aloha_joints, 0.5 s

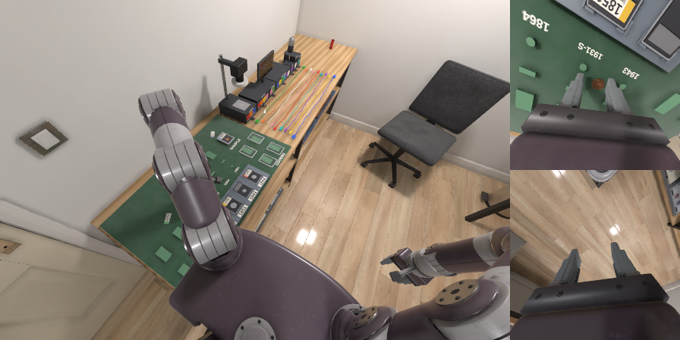R joints 27 26 47 98 3 8 -3, 335 -326 881, 1 0 -100, 46 89 1, 57. L joints 57 47 24 109 -13 -1 63, 230 451 845, 0 0 -100, -95 -30 0, 42. Torso joints 789. Base. Head 31 56. Camera 2 38 1653, 47 29 -83, 52 -85 0
[0.998, 0.821, 0.417, 1.910, -0.218, -0.012, 1.096, 0.44, 0.471, 0.461, 0.819, 1.716, 0.052, 0.142, -0.045, 0.61, 0.789, 0.000, 0.000, 0.000, 0.550, 0.979]

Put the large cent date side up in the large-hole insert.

[1.058, 0.791, 0.521, 1.815, -0.321, 0.008, 1.021, 0.44, 0.470, 0.461, 0.819, 1.717, 0.046, 0.141, -0.038, 0.61, 0.789, 0.000, 0.000, 0.000, 0.549, 0.979]
